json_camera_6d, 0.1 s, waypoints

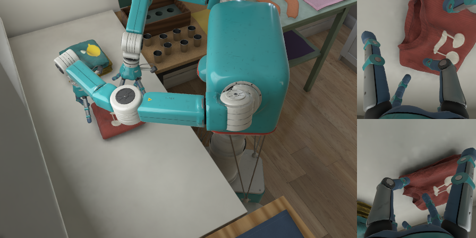R -195 -114 1294, -15 73 67, -62 46 -64, 40, tips 0 -27 123, 96 0 109, 0 26 123, -90 0 114. L -325 -62 1250, 20 59 78, 98 -15 -14, 40, tips 0 27 123, 92 0 112, 0 -27 123, -96 0 108. Base. Camera 1799, 1 -61 -79
{"right": {"position": [-0.195, -0.114, 1.294], "rotation": [0.772, 0.505, -0.386, -0.618, 0.457, -0.639], "gripper": 0.040, "thumb": [0.000, -0.027, 0.123], "index": [0.096, 0.000, 0.109], "middle": [0.000, 0.026, 0.123], "ring": [-0.090, 0.000, 0.114]}, "left": {"position": [-0.325, -0.062, 1.250], "rotation": [-0.030, -0.793, 0.609, 0.979, -0.147, -0.143], "gripper": 0.040, "thumb": [0.000, 0.027, 0.123], "index": [0.092, 0.000, 0.112], "middle": [0.000, -0.027, 0.123], "ring": [-0.096, 0.000, 0.108]}, "base": [0.000, 0.000, 0.000]}

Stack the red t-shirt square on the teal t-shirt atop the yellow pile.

{"right": {"position": [-0.195, -0.113, 1.296], "rotation": [0.777, 0.505, -0.376, -0.612, 0.466, -0.639], "gripper": 0.043, "thumb": [0.000, -0.030, 0.123], "index": [0.096, 0.000, 0.109], "middle": [0.000, 0.030, 0.123], "ring": [-0.095, 0.000, 0.109]}, "left": {"position": [-0.325, -0.061, 1.252], "rotation": [-0.031, -0.793, 0.609, 0.979, -0.148, -0.143], "gripper": 0.042, "thumb": [0.000, 0.029, 0.123], "index": [0.096, 0.000, 0.109], "middle": [0.000, -0.029, 0.123], "ring": [-0.096, 0.000, 0.109]}, "base": [0.000, 0.000, 0.000]}
